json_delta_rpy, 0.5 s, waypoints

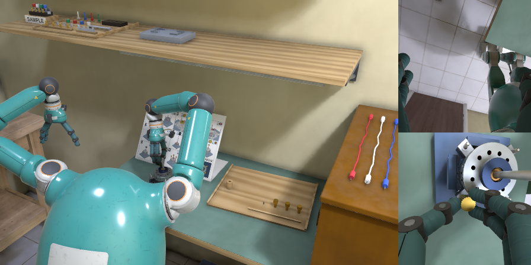R 436 -42 979, -25 -16 -95, -96 17 22, 7, tips 0 -12 145, 12 13 147, -12 12 145. L 320 341 1094, 0 0 -100, 0 -100 0, 126, tips 0 75 145, 12 -74 147, -12 -74 147. Camera -834 -500 1815, 86 20 -46, 22 -98 0

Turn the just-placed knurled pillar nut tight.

{"right": {"position": {"x": -1.8, "y": -0.8, "z": 0.1}, "rotation": {"roll": -7.5, "pitch": -10.2, "yaw": -40.7}, "grip": 0.00, "thumb": {"thumb_x": 0.0, "thumb_y": 8.5, "thumb_z": -3.1}, "index": {"index_x": 0.0, "index_y": -7.7, "index_z": -3.2}, "middle": {"middle_x": 0.0, "middle_y": -5.5, "middle_z": -1.7}}, "left": {"position": {"x": -0.1, "y": 0.4, "z": 0.2}}}
